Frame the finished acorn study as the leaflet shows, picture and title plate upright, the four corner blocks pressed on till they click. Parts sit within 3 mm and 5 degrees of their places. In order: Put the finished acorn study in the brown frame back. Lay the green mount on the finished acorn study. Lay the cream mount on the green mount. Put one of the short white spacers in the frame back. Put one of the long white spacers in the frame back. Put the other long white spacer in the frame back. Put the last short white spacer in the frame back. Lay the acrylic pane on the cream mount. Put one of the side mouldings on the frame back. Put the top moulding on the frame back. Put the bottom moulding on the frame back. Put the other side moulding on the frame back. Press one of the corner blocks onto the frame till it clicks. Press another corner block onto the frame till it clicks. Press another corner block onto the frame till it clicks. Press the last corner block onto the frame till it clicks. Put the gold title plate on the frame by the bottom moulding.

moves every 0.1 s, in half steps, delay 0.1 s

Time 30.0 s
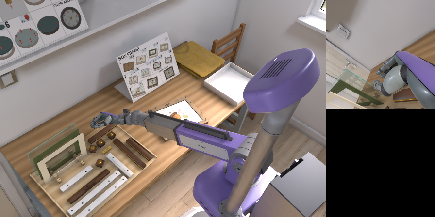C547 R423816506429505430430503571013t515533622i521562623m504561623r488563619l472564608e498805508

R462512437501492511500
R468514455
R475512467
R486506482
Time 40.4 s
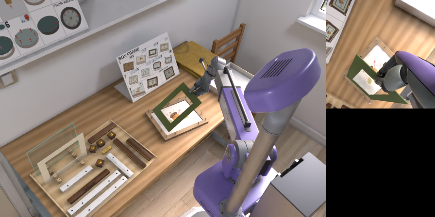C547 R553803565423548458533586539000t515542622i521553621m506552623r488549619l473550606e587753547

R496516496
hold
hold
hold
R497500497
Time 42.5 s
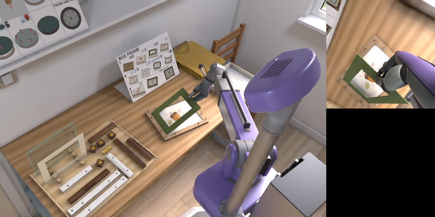C547 R554813565423548458533587538000t515542622i521554621m504552623r488550619l473548606e588763548

R506522502506502481500i499500500m498500499r500500499l500501500
R506526502506502478500t499499500i499500500m499500499r500501499
R504526501504502477500t499500499m499501499l500501500
R503528500506502476500t499500499i500501500r500502500l500501500
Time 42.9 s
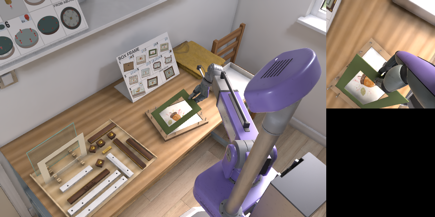C547 R555817566428557461542581541000t516540622i521555621m502553623r488551619l473549606e584763547

R503530500507502477500t499496499i500505501m499505500r500504500l500504501
R500530497507502477500t499492500i500514502m501508501r499510501l500513501
R497530497507502477500t500488499i500518501m500510500r499512501l500519501
R497530497506502476500t500487500m501512501r499513500l501518500
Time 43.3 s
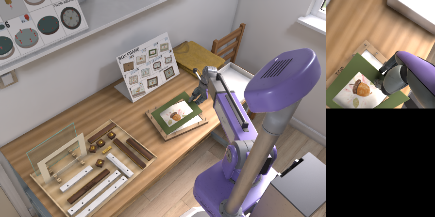C547 R557824567437569464554572543009t515535622i521561622m501557623r487556619l472555607e579766545

R497532500504502477500t500493500i500506500m502510500r501510500l501510500
R496532499506502478500i501500500l500504500
R500530500505502483500t500501500i500498500l499500500
R510526504i500498500
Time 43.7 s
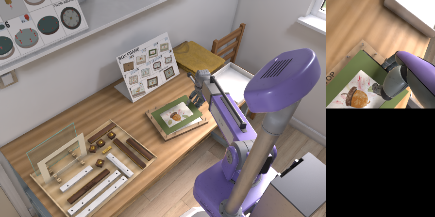C547 R556831567449579467566561545033t515524622i521574623m503570623r487569620l473573608e571770543

R519518509
R520506510
R518500510
R518498510501500499500i500499500l501500500
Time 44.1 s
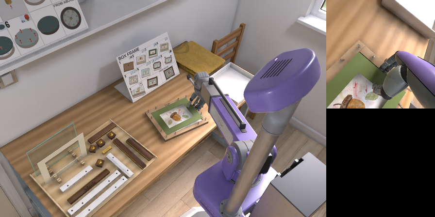C547 R559835568452582468568558545031t515525622i521572623m504570623r488570620l472572608e572773544

R522496511i500498500
R525490511
R522480511
R516466509
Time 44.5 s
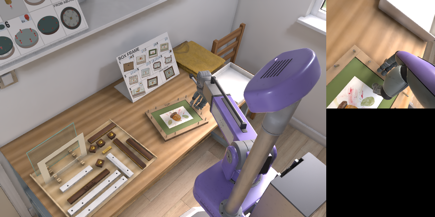C547 R563834571452582469568557545030t515525622i521570623m504571623r488570620l473572608e575772546

R512466505
hold
hold
hold
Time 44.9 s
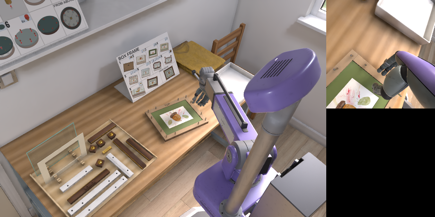C547 R566829572452582469568557545030t515525622i521570623m504571623r488570620l473572608e577768547

hold
hold
R499478499t500502500i500497500m500496500r500496500
R492462500501498501500t500504500i500495500m500495500r500494500l500496500
R461458505508492509500m500495500r500494500l500493500
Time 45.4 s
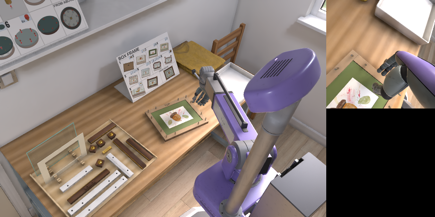C547 R565826572452582469568557546027t515526622i521568623m504569623r488568620l473572608e576767547

R421466510515484516500t500504501i500495500m500495500r500495500l500493500
R392478510518480522500t500503501i500496500m500496500l500499500
R374488509520478526500t500504500l500499500
R367494502521476527500t500504499i500498500l500499500
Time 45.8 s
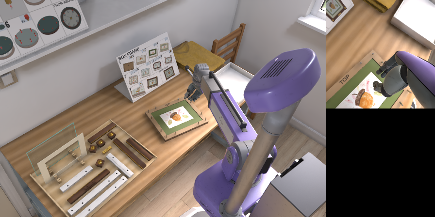C547 R548820574446579471556559558017t515530622i521563623m504563623r488562620l473566608e569762545

R367496496523476528500t501509497i500495499m500497499
R368496489522476530500t500501500i500499500m500499500
R369496482520476531500i500501500
R370496475517476532500m500501500
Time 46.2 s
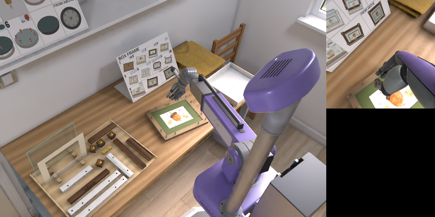C547 R517820572436571472530558576011t515535621i521560622m504561623r488562620l473564608e553766540

R372496469517478532500m500501500
R373496462517478532500
R377496455516476533500
R378496448516476533500
